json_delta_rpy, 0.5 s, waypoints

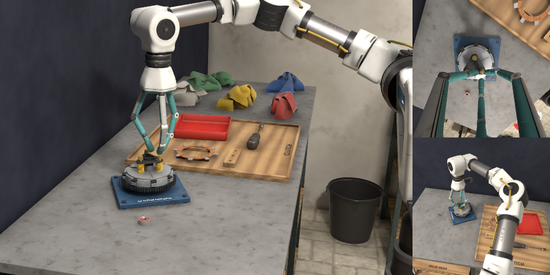R 639 9 121, 1 0 -100, -100 -1 -1, 16, tips 0 -15 200, 13 8 199, -12 7 199. Base. Camera 274 1241 609, 18 -92 -34, -98 -20 2

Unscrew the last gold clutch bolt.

{"arm": {"position": {"x": -2.6, "y": -1.4, "z": -8.2}, "rotation": {"roll": -0.2, "pitch": 0.3, "yaw": -76.9}, "thumb": {"thumb_x": 0.0, "thumb_y": 0.2, "thumb_z": -0.5}, "index": {"index_x": 0.1, "index_y": 0.1, "index_z": 0.0}, "middle": {"middle_x": -0.1, "middle_y": 0.0, "middle_z": 0.0}}, "base": {"forward": -0.1, "left": 0.0, "turn_left": 0.0}}
